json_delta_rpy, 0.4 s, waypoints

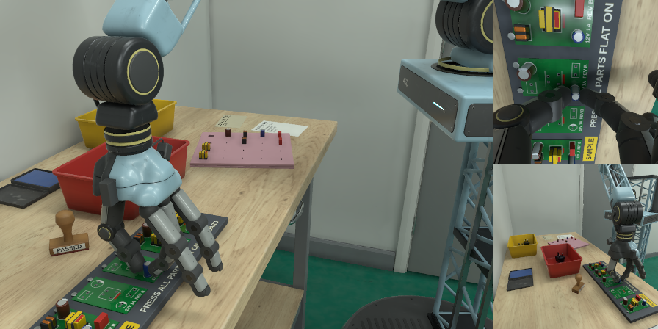R 669 408 45, -4 1 -100, -95 31 4, 6, tips 0 -17 176, 30 95 176, 0 13 178, -30 102 174. Camera 507 962 431, 2 -92 -39, -100 -2 0

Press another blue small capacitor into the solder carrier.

{"arm": {"position": {"x": -0.5, "y": 0.3, "z": 5.2}, "grip": 0.07, "thumb": {"thumb_x": 0.0, "thumb_y": -2.8, "thumb_z": -0.8}, "index": {"index_x": 0.0, "index_y": 0.3, "index_z": -0.2}, "middle": {"middle_x": 0.0, "middle_y": 2.6, "middle_z": -0.3}, "ring": {"ring_x": 0.0, "ring_y": 0.4, "ring_z": -0.1}}}
